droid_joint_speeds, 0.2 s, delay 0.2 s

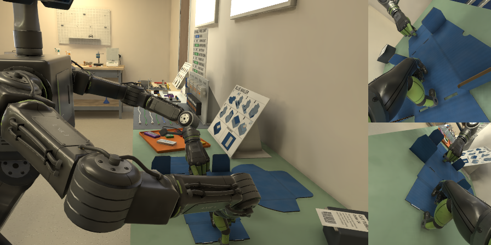R joints 67 52 -85 79 119 -56 -81, 496 -222 -2, 8 6 -99, 0 100 6, 29, tips 17 16 107, 16 77 107, 6 43 74, -10 40 66, -21 39 60. L joints 69 37 -87 84 101 -48 -55, 501 88 -1, 10 -1 -99, -2 100 -2, 28, tips 16 -17 107, 16 -77 107, 6 -43 74, -10 -40 66, -21 -39 60. Torso joints 452. Base. Camera 273 -841 473, 19 95 -26, 98 -18 4

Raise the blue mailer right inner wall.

[0.00, -0.01, 0.00, -0.02, 0.00, 0.00, 0.00, 0.72, -0.003, 0.010, -0.004, 0.000, 0.000, 0.000, 0.000, 0.000, 0.000, 0.000, 0.000, 0.000, 0.000, 0.000, 0.000, 0.00, 0.00, 0.00, -0.01, 0.01, 0.00, -0.01, 0.70, 0.000, 0.000, 0.000, 0.000, 0.000, 0.000, 0.000, 0.000, 0.000, 0.000, 0.000, 0.000, 0.000, 0.000, 0.000, 0.000, 0.000, 0.000, 0.00]
